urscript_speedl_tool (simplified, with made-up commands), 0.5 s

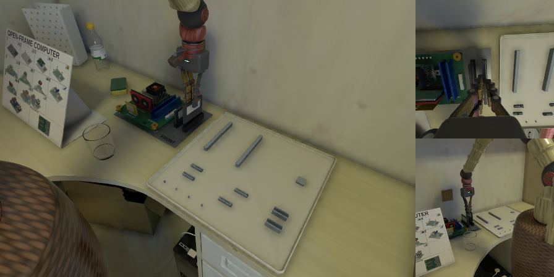R -53 494 718, -4 100 -5, 81 0 -59, 6. Base. Camera 1379, 0 68 73, 100 0 0

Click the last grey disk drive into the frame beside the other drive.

speedl(in_tool([-0.001, 0.002, 0.010, -0.02, 0.00, 0.00]), a=5)
rq_move(255)
set_base([0.000, 0.000, 0.000])
